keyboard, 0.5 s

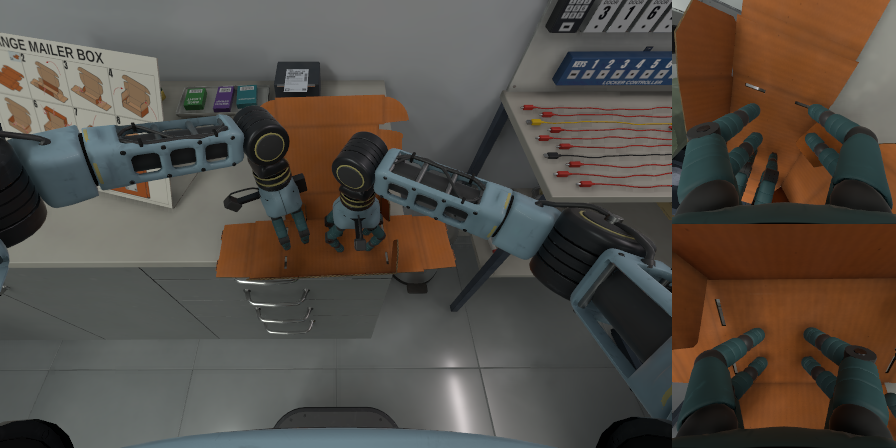R 36 574 345, 0 100 0, -100 0 -5, 40, tips 19 -28 131, 19 28 131, -19 28 131, -19 -27 131. L -89 544 350, 9 99 -9, -35 11 93, 49, tips 18 33 131, 19 -33 131, -19 -33 131, -19 33 131. Base. Head 0 56. Camera 1487, 0 83 55, 100 0 0

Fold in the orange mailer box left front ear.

R> z3 middle 0 0 1 L> a88 r19 s34 i9 e5 ring 0 -2 0
